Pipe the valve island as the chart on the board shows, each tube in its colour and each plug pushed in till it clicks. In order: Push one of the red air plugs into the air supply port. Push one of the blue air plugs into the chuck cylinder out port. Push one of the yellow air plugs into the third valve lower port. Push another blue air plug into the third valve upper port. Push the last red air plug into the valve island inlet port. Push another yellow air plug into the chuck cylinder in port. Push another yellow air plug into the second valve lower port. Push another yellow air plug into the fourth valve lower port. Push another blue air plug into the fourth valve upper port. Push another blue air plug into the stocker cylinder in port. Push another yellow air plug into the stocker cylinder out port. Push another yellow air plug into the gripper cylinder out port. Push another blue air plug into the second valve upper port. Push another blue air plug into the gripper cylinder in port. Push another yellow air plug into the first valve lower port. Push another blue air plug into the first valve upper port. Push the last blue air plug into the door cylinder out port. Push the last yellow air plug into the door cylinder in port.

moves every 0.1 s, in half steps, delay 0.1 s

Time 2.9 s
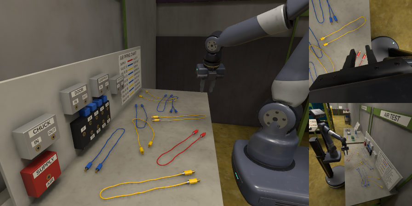C522 R557570455506593536599499488031e612474389

R467596460516564497500
R467600460515562494500
R471604465513556494500
R479598474510544495500
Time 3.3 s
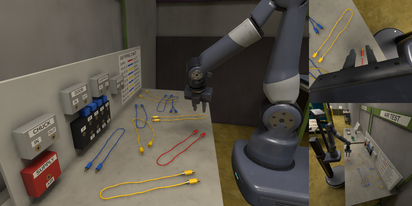C522 R550592447527588540584498446031e585477403

R489578484505526497500
R496554492502512501500
R501526498
hold
